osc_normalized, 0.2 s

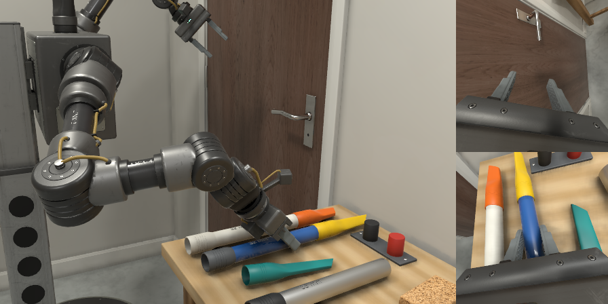R 373 -638 20, 68 3 -74, 5 -100 0, 31. L 475 -70 385, 64 -36 -67, -59 33 -74, 60. Camera -120 -1329 463, 43 85 -29, 89 -45 1

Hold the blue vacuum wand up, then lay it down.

[-0.005, -0.002, 0.001, -0.002, 0.004, 0.000, 0.18, 0.000, 0.000, 0.000, 0.000, 0.000, 0.000, -0.10]
